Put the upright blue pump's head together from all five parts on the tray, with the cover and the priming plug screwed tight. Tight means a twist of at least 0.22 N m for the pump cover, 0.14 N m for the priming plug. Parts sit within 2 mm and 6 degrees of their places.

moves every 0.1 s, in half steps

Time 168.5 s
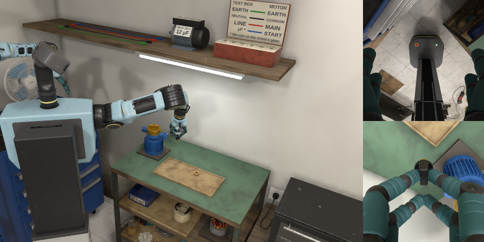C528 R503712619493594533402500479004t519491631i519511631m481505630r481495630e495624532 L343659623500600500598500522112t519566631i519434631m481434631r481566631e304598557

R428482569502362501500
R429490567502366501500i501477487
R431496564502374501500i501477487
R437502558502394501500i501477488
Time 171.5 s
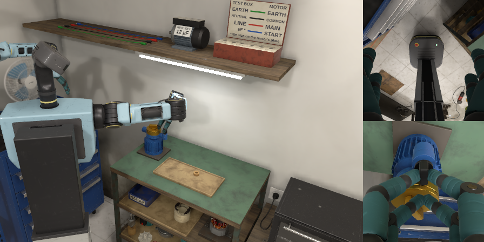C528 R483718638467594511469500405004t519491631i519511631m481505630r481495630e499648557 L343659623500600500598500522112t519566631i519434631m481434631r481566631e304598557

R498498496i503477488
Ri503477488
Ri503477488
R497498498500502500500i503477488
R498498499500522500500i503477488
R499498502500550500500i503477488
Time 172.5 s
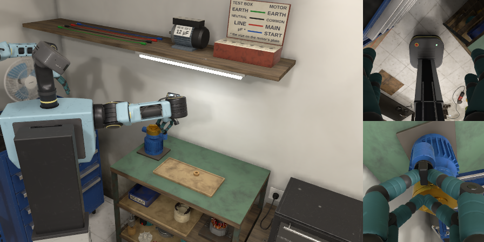C528 R484718640480594527420500440004t518490631i519510631m481505630r481495630e500643551 L342659623500600500598500522112t519566631i519434631m481434631r481566631e304598557

R513498498502656501500i503477488
R512498496503658499500t500516492i503477488
R511498493503658499500i503477488
R511498490501658498500i503477488
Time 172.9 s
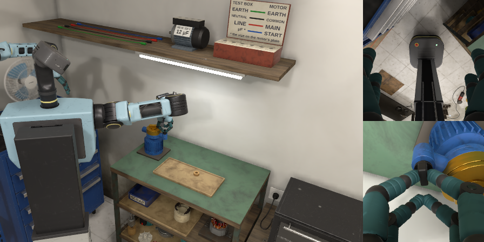C528 R487718640508594532403500523004t518490631i519510631m481505630r481495630e500641551 L343659624500600500598500522112t519566631i519434631m481434631r481566631e304598557

R508498486501658498500i503477488
R508498484501660498500i503477488
R504498481502660497500i503477488
R501498479500658496500i503477488
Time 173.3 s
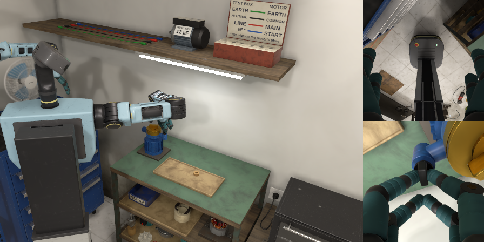C528 R490718638530594515457500590004t518490631i519510631m481505630r481495630e498649559 L343659623500600500598500522112t519566631i519434631m481434631r481566631e304598557

R496498479499658497500i503477488
R492498479498658499500i503477488e469558568
R488498481498658499500i503477488
R484498484498658499500i503477488
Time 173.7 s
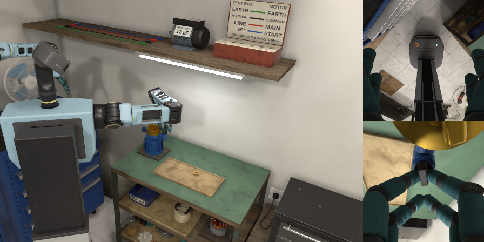C528 R490718635530594486543500590004t518490631i519510631m481505630r481495630e494658569 L343659623500600500598500522112t519566631i519434631m481434631r481566631e304598557

R480498486498658499500i503477488
R479498488498658499500i503477488
R478498494498658499500i503477488
R479498497498658499500i503477488
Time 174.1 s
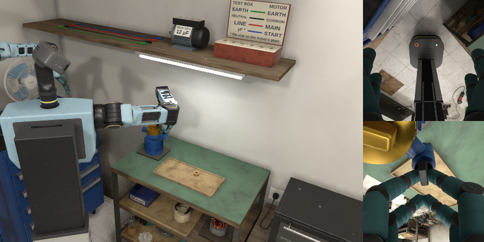C528 R488718633512594469594500534004t518490631i519510631m481505630r481495630e491662574 L343659623500600500598500522112t519566631i519434631m481434631r481566631e304598557

R478498501499656502500i503477488
R479498504499656502500i502477488
R483498506499658502500i502477488
R485498510499656502500i502476488
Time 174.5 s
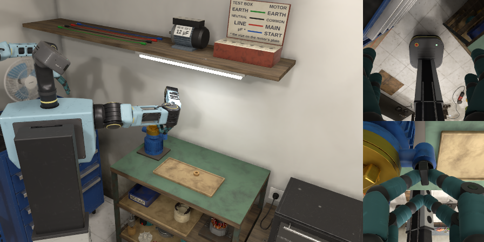C528 R484718633480594473580500440004t518491631i519511631m481505630r481495630e493662571 L343659623500600500598500522112t519566631i519434631m481434631r481566631e304598557

R489498510499640502500i502476488
R492498509499616502500i502476488
R494498506499578502500i502476488
R496498502500544500500i502476488
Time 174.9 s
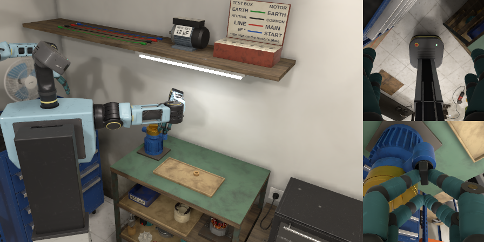C528 R482718636467594492523500403004t518491631i519511631m481505630r481495630e497655564 L343659623500600500598500522112t519566631i519434631m481434631r481566631e304598557

R496498500500518500500i502476488
Ri502476488
Ri502476488
Ri502476488
Rt500509496i502485494m500489494r500511494
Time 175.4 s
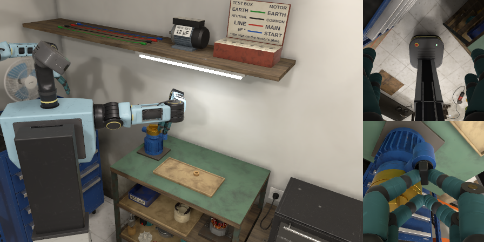C528 R482718636466594495515500401004t518491631i519511631m481505630r481495630e497653563 L343659623500600500598500522112t519566631i519434631m481434631r481566631e304598557

Rt500502499i500497499m500498499r500502499
Rt500498500i500502500m500502500r500498500
Rt500496500i500504500m500503500r500496500
Rt500493500i500507500m500508500r500491500
Rt500487500i500514499m500514501r500485501
Rt500490500i500509500m500513501r500487501
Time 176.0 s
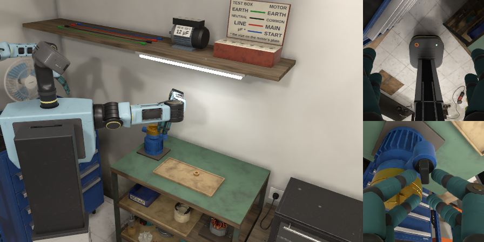C528 R482718636466594495515500401021t518482631i519519631m481514630r481486630e497653563 L342659623500600500598500522112t519566631i519434631m481434631r481566631e304598557

Rm500509501r500491501
Rm500505500
hold
R499494497r500497500
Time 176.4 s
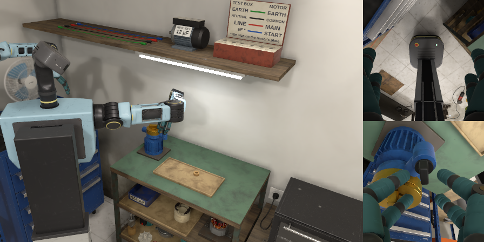C528 R482718636466594495515500401032t518476631i519524631m481523631r481478631e497653563 L343659623500600500598500522112t519566631i519434631m481434631r481566631e304598557

R499484497
R498476496500490500500
R499472495500466500500
R499474490500434500500
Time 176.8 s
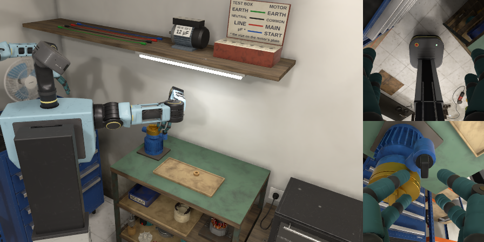C528 R482715636466594493521500402032t518476631i519524631m481524631r481476631e497654564 L343659623500600500598500522112t519566631i519434631m481434631r481566631e304598557

R501484487500400500500r500501500e478540545
R504492486500374500500
R505496487500358500500
R510496487500352500500
